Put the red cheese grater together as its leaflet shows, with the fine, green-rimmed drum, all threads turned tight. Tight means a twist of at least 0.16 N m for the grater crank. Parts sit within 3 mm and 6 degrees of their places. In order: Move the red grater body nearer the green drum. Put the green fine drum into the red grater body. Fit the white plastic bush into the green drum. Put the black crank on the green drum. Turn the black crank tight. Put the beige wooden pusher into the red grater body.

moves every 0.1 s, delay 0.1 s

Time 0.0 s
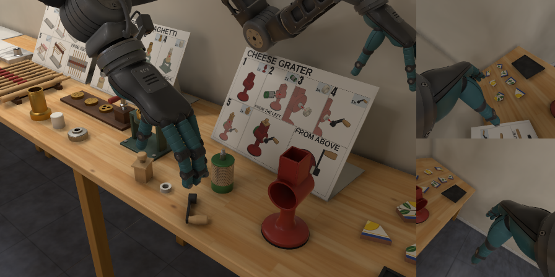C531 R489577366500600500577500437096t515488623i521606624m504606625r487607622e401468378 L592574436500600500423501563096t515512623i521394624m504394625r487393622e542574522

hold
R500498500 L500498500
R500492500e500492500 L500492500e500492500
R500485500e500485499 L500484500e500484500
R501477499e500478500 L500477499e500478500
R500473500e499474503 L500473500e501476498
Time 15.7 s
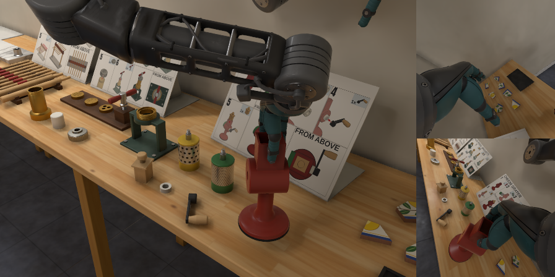C531 R531597403500600499494501600038t516520625i522572625m504573625r487572621e452529397 L585545422500600500429500571096t515512623i521394624m504394625r487393622e544545512

R489502504500475500500
R488505504500476500500
R488510503499477500500
R490513503499478500500
R494515502500482501500
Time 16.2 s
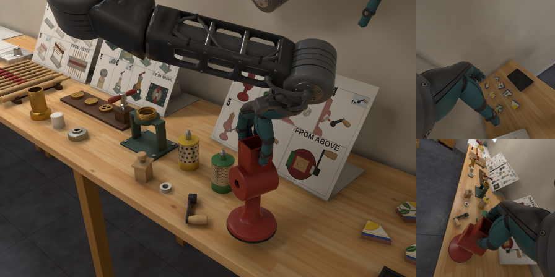C531 R524601405500600499452501588038t516520625i522572625m504573625r487572621e457528400 L585545422500600500429500571096t515512623i521394624m504394625r487393622e544545512

R497514501500487501500
R499511500500492500500
R500508499
R501506499
R501505500
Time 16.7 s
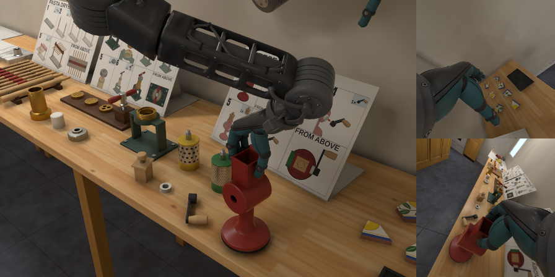C531 R522609405500600500435500576038t515520625i522572625m504573625r487572621e462528406 L585545422500600500429500571096t515512623i521394624m504394625r487393622e544545512

R501502500
hold
hold
R500502498t500527492i498484496m500492497r501497499
R500503499t500509498i499495499m500497499r500499500
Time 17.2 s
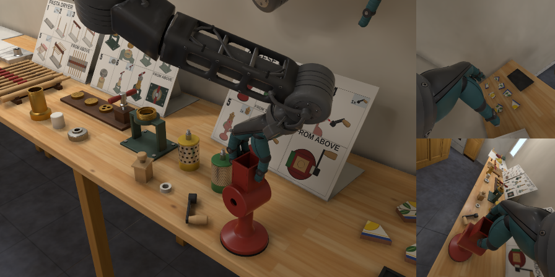C531 R522611406500600500435500576038t515520625i522572625m504573625r487572621e463528408 L585545422500600500429500571096t515512623i521394624m504394625r487393622e544545512

Rt500499500i500501500m500501500r500501500
R499499499t500497500i501503500m500503500r500503500
R499491499t500495500i501505500m500505500r500505500
R499481499t500484500i500516500m500516500r501514500e489497483
R499471501500501500500t500479500i500520500m500520500r500520500
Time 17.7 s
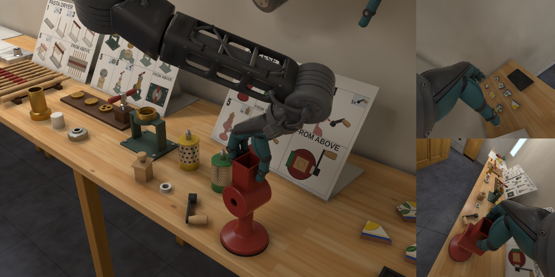C531 R522610405500600500435500576045t515517624i522576625m504577625r487576621e462528407 L585545422500600500429500571096t515512623i521394624m504394625r487393622e544545512

R499467505500504500500t500485500i499515500m500514500
R496466517500510500500r500508500
R493469530500515500500e471506481
R489480541501521501500t500501500e468511485
R488495547501525501500
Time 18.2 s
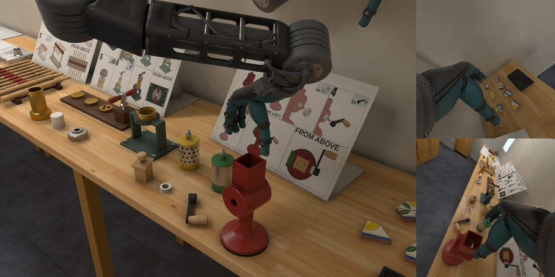C531 R521594412500600499445501583083t515497625i521596626m504595626r487596622e452529396 L585545422500600500429501571096t515512623i521394624m504394625r487393622e544545512

R487511549501527500500
R488521547501526500500
R490530542501524500500
R492536538501521499500
R492541534501518499500
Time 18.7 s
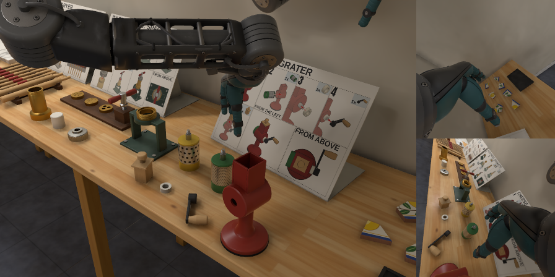C531 R515600435499600499486501599082t515498625i521596626m504595626r487596622e436539396 L585545421500600500429500571096t515512623i521394624m504394625r487393622e544545512

R492543530501515499500
R494545525500512500500
R495544520500510500500
R497536514500507499500
R498526507500505499500
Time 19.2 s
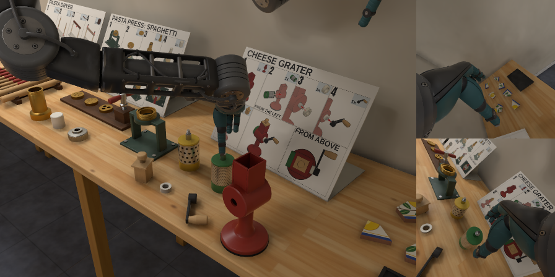C531 R511622450499600500511500599082t515498625i521596626m504595626r487596622e429549406 L585545422500600500429500571096t515512623i521394624m504394625r487393622e544545512

R499513502
hold
R500500500
hold
hold
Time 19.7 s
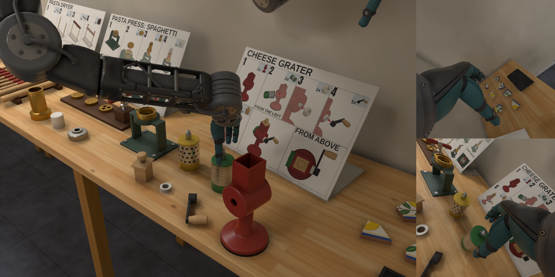C531 R511629451500600500516500599082t515498625i521596626m504595626r487596622e428551409 L585545421500600500429501571096t515512623i521394624m504394625r487393622e544545512

R500510500t500504500i500496500m500495500r500496500
R501520501
R501524502t500504500i500496500r500496500
R501520501t499500500i500501500m499500500r500497500
R500513499t500509500i500495500m500497499
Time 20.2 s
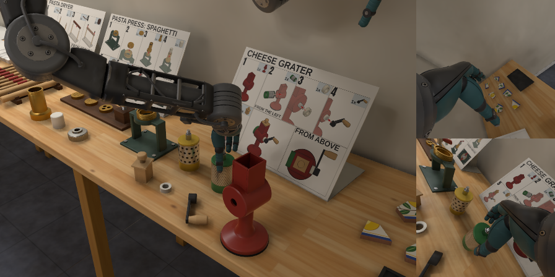C531 R511636452500600500516500599073t515503625i521592626m504590626r487591622e430552412 L585545422500600500429500571096t515512623i521394624m504394625r487393622e544545512

Rt500502500i500497500m500499500
R500500500t501510500i500494500m500497500
Rt500497500i500501500m500501501
Rt500503500i500495500m500494500r500494500
R500501500t500504500i500489500m500489500r500488500
Rt500502500i500499500m500500499r500495500
